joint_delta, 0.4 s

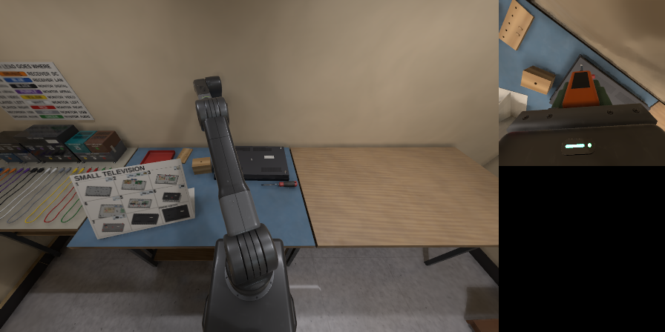R joints -19 70 17 0 92 -21, 795 180 229, 1 0 -100, 64 -77 0, 42. Torso joints 513. Base. Head 0 45. Camera -85 1 757, 71 0 -71, 0 -100 0

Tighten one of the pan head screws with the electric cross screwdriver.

R499505502501498500490
